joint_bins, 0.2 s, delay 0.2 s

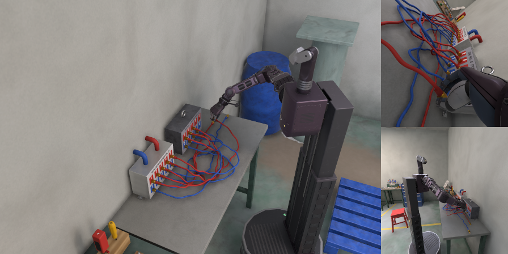R joints -25 72 -1 89 102 -29 -68, 384 -451 110, 18 -20 -96, 76 65 1, 12, tips 12 25 105, 20 49 105, 5 51 105, -8 36 47, -18 35 43. Torso joints 816. Base. Camera 683 1366 1508, -6 -78 -62, -99 10 -3

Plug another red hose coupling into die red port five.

167 112 112 111 126 95 105 1 128 128 128 128 128 128 128 128 128 128 128 128 128 128 128 128 128 128 128
